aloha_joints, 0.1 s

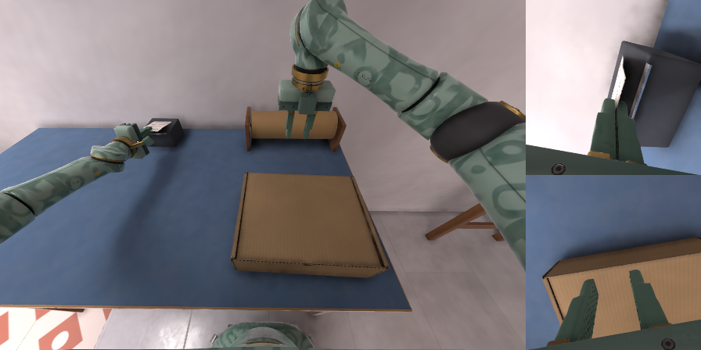R joints 98 18 -68 80 138 -140 114, 558 -89 1024, 1 2 -100, 0 -100 -2, 34. L joints 66 53 -68 67 -28 -12 21, 746 436 902, 98 -3 -20, -20 -1 -98, 0. Torso joints 260. Base. Head 0 49. Camera 177 0 1292, 66 0 -75, 0 -100 0
[1.146, 0.924, -1.193, 1.172, -0.487, -0.215, 0.365, 0.00, 1.717, 0.314, -1.188, 1.389, 2.402, -2.452, 1.995, 0.31, 0.260, 0.000, 0.000, 0.000, 0.001, 0.851]

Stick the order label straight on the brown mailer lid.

[1.252, 0.949, -1.345, 1.188, -0.350, -0.233, 0.332, 0.00, 1.717, 0.314, -1.188, 1.389, 2.402, -2.452, 1.995, 0.31, 0.260, 0.000, 0.000, 0.000, 0.001, 0.851]
